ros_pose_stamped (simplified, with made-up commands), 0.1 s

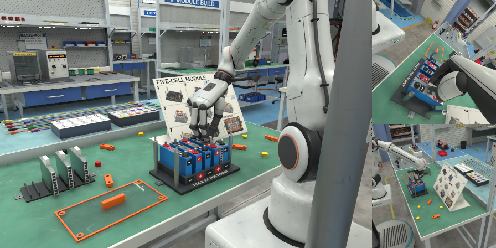R 474 -67 117, 0 1 -100, -6 100 1, 4, tips 21 54 176, 32 80 178, 9 80 177, -15 61 79, -31 60 72. Base. Camera -211 521 438, 77 -56 -30, -58 -81 1
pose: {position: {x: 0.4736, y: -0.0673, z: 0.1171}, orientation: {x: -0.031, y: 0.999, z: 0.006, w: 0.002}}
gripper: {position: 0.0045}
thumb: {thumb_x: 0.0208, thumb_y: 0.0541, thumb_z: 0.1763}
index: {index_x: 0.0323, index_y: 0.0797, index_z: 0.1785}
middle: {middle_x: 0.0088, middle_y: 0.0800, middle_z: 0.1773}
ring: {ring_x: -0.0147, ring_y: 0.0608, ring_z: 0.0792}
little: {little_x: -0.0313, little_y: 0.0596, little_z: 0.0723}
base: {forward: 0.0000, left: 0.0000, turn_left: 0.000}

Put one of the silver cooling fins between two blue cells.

pose: {position: {x: 0.4737, y: -0.0679, z: 0.1171}, orientation: {x: -0.032, y: 0.999, z: 0.005, w: 0.004}}
gripper: {position: 0.0000}
thumb: {thumb_x: 0.0228, thumb_y: 0.0741, thumb_z: 0.1688}
index: {index_x: 0.0313, index_y: 0.0677, index_z: 0.1740}
middle: {middle_x: 0.0083, middle_y: 0.0705, middle_z: 0.1728}
ring: {ring_x: -0.0142, ring_y: 0.0606, ring_z: 0.0792}
little: {little_x: -0.0307, little_y: 0.0595, little_z: 0.0724}
base: {forward: 0.0000, left: -0.0001, turn_left: 0.000}
